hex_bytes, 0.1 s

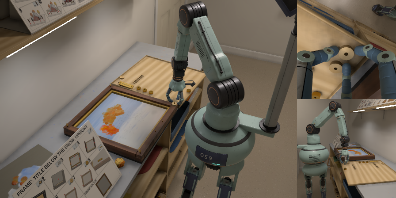R 174 1091 1497, 0 100 0, -49 0 -87, 35, tips 0 -25 146, 22 13 146, -23 13 146. Base. Camera 1110, 1 59 81, 100 -1 0

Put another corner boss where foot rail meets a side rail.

800800800800800800CF58008188018008008008107FE806800800800
